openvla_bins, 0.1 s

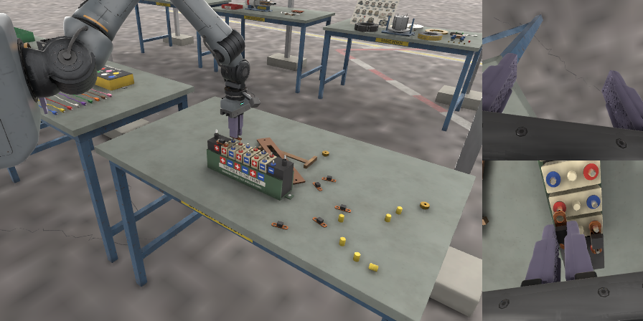R -17 -93 1144, 0 85 52, -62 41 -67, 12. L -771 -177 1269, -1 85 52, -91 21 -35, 94. Base. Camera 660, 1 -85 -52

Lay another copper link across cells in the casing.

129 129 128 128 128 128 0 128 128 128 128 128 128 255 128 128 128
